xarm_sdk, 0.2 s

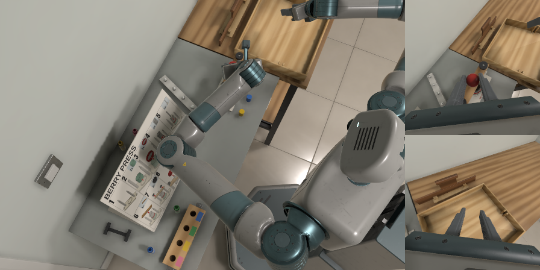R 583 -559 173, 59 -24 -77, -38 -92 0, 42. L 584 -208 190, 49 -35 -79, -58 -81 0, 36. Base. Camera 176 431 1434, 23 -27 -93, -75 -66 0
right.set_servo_cartesian([582.8, -559.5, 172.6, -179.8, -39.8, -22.7])
right.set_gripper_position(277)
left.set_servo_cartesian([583.8, -208.0, 189.9, 180.0, -37.4, -35.5])
left.set_gripper_position(242)
base.move(0.0, 0.0, 0.0)

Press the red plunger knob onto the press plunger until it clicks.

right.set_servo_cartesian([582.7, -559.4, 172.6, -179.7, -39.8, -22.7])
left.set_servo_cartesian([583.6, -207.6, 184.8, 180.0, -37.4, -35.5])
left.set_gripper_position(0)
